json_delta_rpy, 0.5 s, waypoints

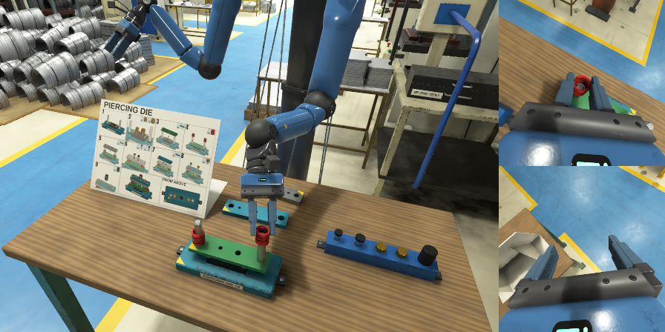R 403 -530 353, 70 -16 -69, -23 -97 0, 94. L 589 348 164, 56 52 -65, 67 -74 0, 30. Base. Camera 960 608 650, -63 -52 -57, -65 76 3

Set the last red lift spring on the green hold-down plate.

{"right": {"position": {"x": -0.1, "y": 0.0, "z": 0.0}}, "left": {"position": {"x": 0.3, "y": -0.1, "z": -17.5}, "grip": 0.00}}
